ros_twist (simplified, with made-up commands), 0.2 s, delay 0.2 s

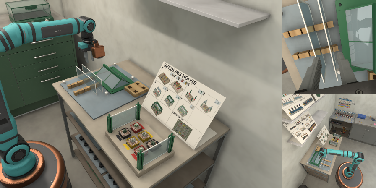R 638 14 196, 0 0 -100, 99 -10 0, 30. Base. Camera -60 -1062 865, 60 54 -60, 69 -72 4

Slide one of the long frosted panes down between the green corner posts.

twist: {linear: {x: 0.008, y: 0.001, z: -0.121}, angular: {x: 0.00, y: 0.00, z: 0.00}}
gripper: {position: 0.030}
cmd_vel: {linear: {x: 0.000, y: 0.000}, angular: {z: 0.00}}
